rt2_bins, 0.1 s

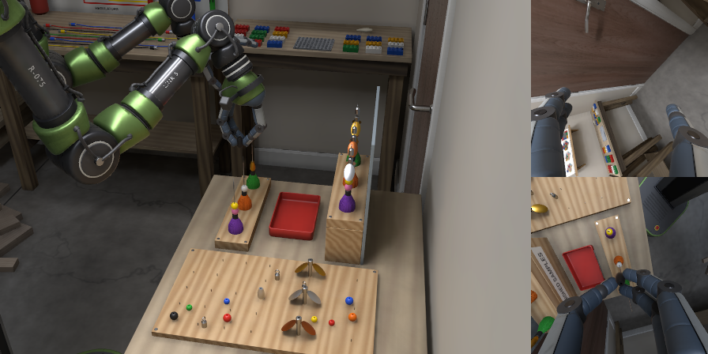R 526 -105 204, -5 4 -100, -71 70 7, 3, tips 0 -11 145, 12 13 147, -12 6 146. L 642 221 226, 83 0 -56, -56 0 -83, 126, tips 0 75 145, 12 -74 147, -12 -74 147. Base. Camera 126 -1176 826, 33 78 -53, 92 -40 -1

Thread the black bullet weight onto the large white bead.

0 130 131 123 128 128 128 255 128 128 128 128 128 128 128 128 128 128 128 128 128 128 128 0 128 128 128 128 128 128 128 128 128 128 128 128
